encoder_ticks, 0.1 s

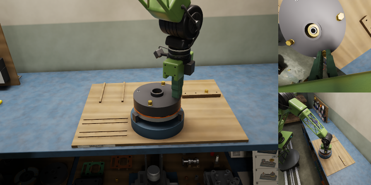R joints 13 34 100 0 46 -103, 821 -181 129, 0 0 -100, 100 0 0, 11. Torso joints 577. Base. Camera 218 -441 538, 71 48 -51, 54 -84 -4
2200,2429,3191,2051,2572,872,11,577,0,0,2048

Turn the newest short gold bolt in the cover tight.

2200,2429,3192,2051,2571,1109,8,577,0,0,2048
